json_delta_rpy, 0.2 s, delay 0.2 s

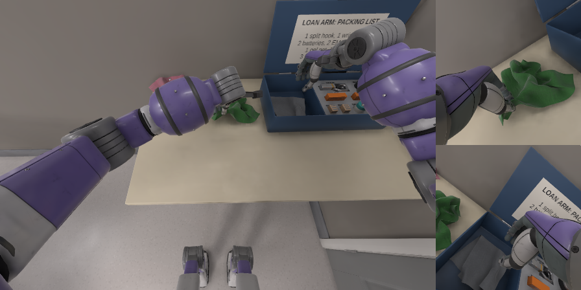R 615 -287 911, 5 1 -100, 99 10 5, 35, tips 15 22 124, 21 72 125, 4 72 125, -13 72 121. L 566 -20 831, 0 0 -100, -99 -16 0, 0, tips 15 -38 126, 21 -52 126, 4 -52 126, -12 -48 122. Base. Head 0 60. Camera 157 0 1285, 50 0 -87, 0 -100 0

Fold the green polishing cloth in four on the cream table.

{"left": {"position": {"x": -10.3, "y": 17.4, "z": 5.6}, "rotation": {"roll": 0.0, "pitch": -0.1, "yaw": -0.7}}}
